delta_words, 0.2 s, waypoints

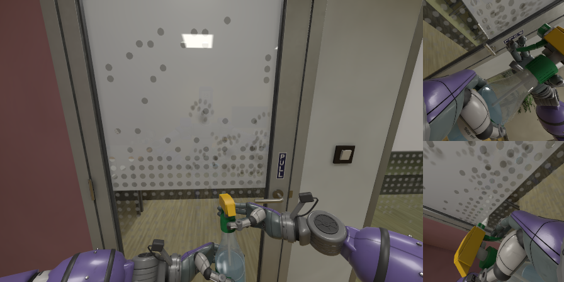R 40 280 328, -98 0 -21, -20 27 94, 69, tips 15 5 124, 23 87 125, 6 91 125, -10 40 66. L 57 386 277, 89 -4 -45, -44 -21 -87, 61, tips 14 -11 124, 21 -89 127, 4 -86 125, -13 -88 121. Base. Head 10 12. Camera 646, 0 21 98, 100 0 0

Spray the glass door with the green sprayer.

R right 2 up 4 cw 1 close 46t502538494i499483499m500480497r500500497 L right 2 up 5 tipaway 0 close 15t504451484i501521500m501521495r501508500 B500500500 E500500
